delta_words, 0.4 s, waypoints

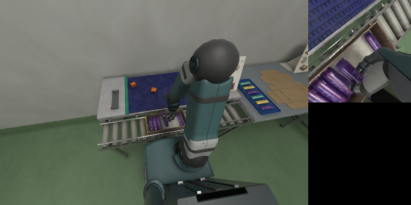R 85 707 332, -57 78 -25, 79 61 11, 29, tips 15 24 124, 21 68 125, 4 69 125. Base. Head -7 56. Camera 1610, 0 83 56, 100 0 0

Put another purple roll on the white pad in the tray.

R down 43 tipaway 0 close 15t501515496i500490497m500495498 B500500500
